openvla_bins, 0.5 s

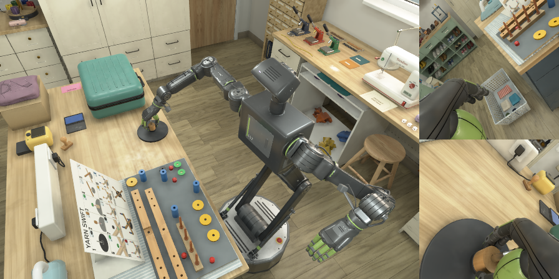R -333 -74 1619, 0 67 75, -89 34 -31, 30, tips 15 23 124, 24 69 126, 6 68 125, -10 43 56, -22 42 51. L 392 359 964, 0 69 72, 92 -29 28, 96, tips 15 12 123, 21 -106 124, 4 -106 125, -13 -107 122, -28 -104 102. Base. Camera 1150, 0 -69 -72

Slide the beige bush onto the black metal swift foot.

127 122 121 128 128 128 143 128 116 129 128 140 128 128 140 129 128 127 131 128 127 132 128 128 128 128 128 128 255 128 128 128 128 128 128 128 128 128 128 128 128 128 128 128 128 128 128
